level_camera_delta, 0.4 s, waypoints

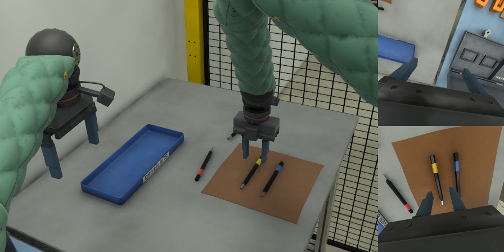R 148 698 956, 0 100 0, 90 0 -44, 40. L -243 486 692, 0 100 0, -41 0 -91, 110. Base. Camera 766, -2 53 85, 100 4 0

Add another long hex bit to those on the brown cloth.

R363497551500485500500 L500501501 B500500500
